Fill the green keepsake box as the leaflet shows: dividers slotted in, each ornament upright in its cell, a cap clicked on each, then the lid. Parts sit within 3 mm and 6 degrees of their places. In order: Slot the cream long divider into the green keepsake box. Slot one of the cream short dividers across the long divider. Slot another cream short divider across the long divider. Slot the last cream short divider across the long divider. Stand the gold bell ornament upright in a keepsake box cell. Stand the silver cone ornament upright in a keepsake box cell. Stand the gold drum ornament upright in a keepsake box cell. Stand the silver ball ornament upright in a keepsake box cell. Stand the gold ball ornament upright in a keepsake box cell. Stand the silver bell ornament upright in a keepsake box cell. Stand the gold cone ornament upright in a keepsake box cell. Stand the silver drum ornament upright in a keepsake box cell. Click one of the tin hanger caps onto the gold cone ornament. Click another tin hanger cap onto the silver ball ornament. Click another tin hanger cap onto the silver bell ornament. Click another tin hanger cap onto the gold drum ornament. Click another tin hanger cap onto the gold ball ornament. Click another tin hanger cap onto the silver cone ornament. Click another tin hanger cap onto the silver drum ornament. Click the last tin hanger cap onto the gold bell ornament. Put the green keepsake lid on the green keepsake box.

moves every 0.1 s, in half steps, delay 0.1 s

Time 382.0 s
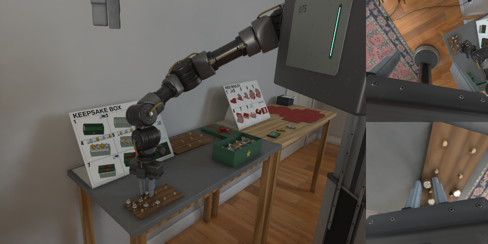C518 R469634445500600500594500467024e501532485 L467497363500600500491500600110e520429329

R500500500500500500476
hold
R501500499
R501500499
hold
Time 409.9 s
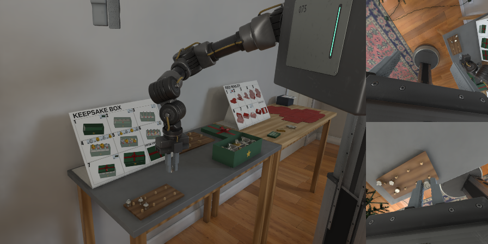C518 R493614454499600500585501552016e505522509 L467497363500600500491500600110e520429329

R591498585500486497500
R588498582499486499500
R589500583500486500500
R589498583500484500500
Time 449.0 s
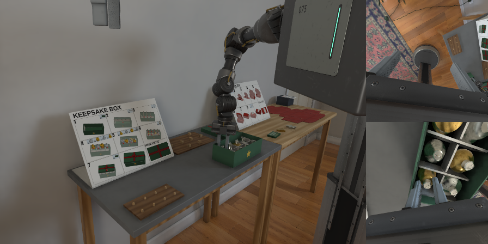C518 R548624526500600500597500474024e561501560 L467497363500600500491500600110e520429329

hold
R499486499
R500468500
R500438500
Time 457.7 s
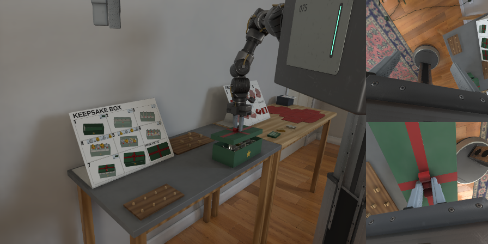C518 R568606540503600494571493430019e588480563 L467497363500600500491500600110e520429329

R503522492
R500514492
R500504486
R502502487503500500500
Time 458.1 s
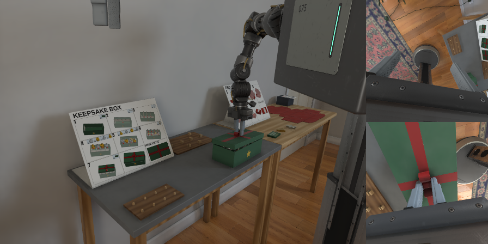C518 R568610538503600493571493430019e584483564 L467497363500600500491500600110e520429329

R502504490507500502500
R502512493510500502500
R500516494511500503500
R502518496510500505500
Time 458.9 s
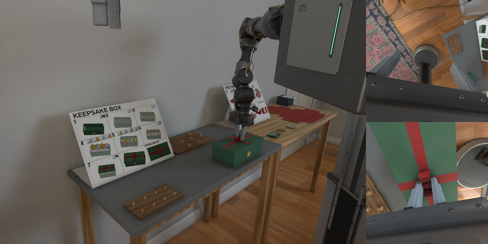C518 R569615536500600503571502430019e578489563 L467497363500600500491500600110e520429329

hold
hold
hold
R500506500503500500514
R500506500503500500512
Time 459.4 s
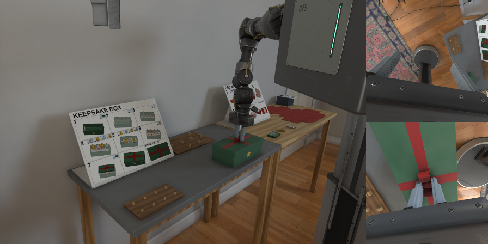C518 R569616536500600502571501429019e577489563 L467497363500600500491500600110e520429329

hold
hold
R500496500
R501488499
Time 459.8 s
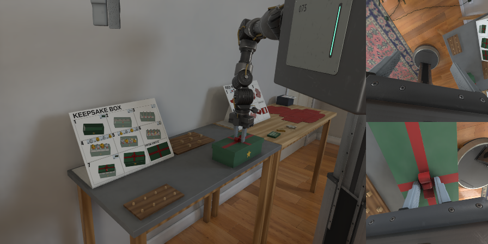C518 R569617536500600503571502429031e576490563 L467497363500600500491500600110e520429329

R500476497
R500456497497500500500
R499436499494500500500
R500416500496500501500
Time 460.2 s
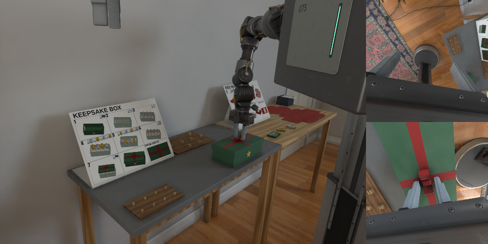C518 R569612535500600503571502429031e580486564 L467497363500600500491500600110e520429329

R501404499
R501408499
R501422499
R500444500
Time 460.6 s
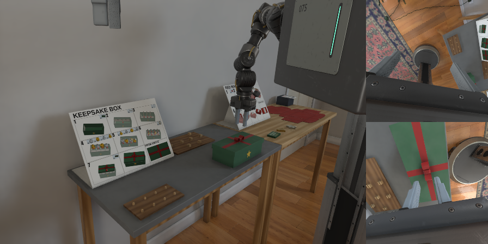C518 R569596536500600501571501430031e594473562 L467497363500600500491500600110e520429329

R500464500
R500484500
hold
hold
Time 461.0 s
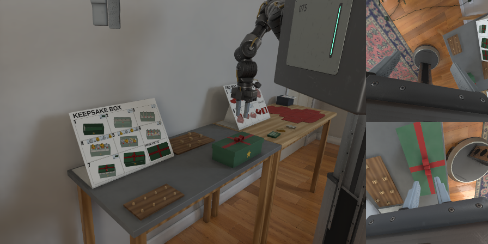C518 R569586535500600501571501429031e599467560 L467497363500600500491500600110e520429329

hold
hold
hold
hold
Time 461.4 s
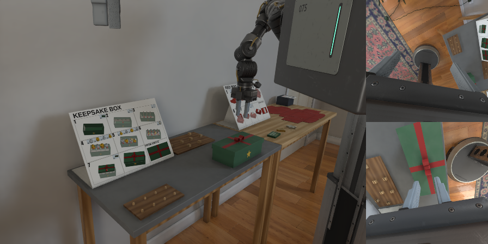C518 R569586535500600501571501429031e599467560 L467497363500600500491500600110e520429329

R499500499
hold
hold
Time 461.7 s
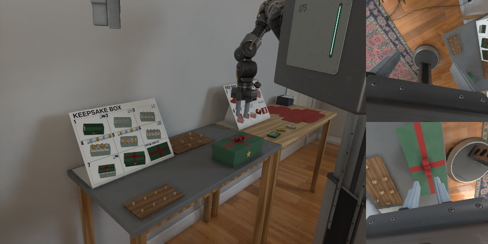C518 R569586535500600501571501429031e599467560 L467497363500600500491500600110e520429329

R500500500
hold
hold
hold
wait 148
done
